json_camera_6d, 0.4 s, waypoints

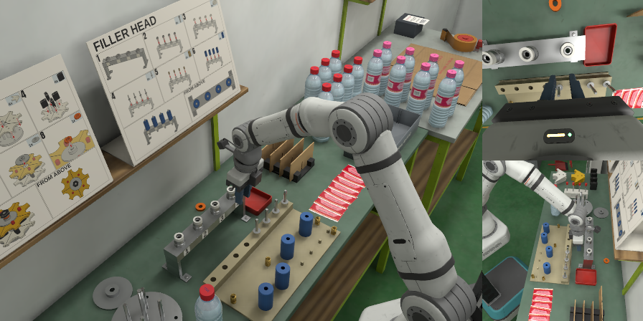R 5 103 1380, -7 74 67, 60 -51 62, 26. Base. Camera 1084, -1 -78 -63
{"arm": {"position": [0.005, 0.103, 1.380], "rotation": [-0.800, -0.442, 0.405, 0.596, -0.510, 0.620], "gripper": 0.026}, "base": [0.000, 0.000, 0.000]}

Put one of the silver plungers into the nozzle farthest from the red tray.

{"arm": {"position": [0.044, 0.147, 1.353], "rotation": [-0.802, -0.368, 0.470, 0.597, -0.508, 0.621], "gripper": 0.026}, "base": [0.001, 0.000, 0.000]}
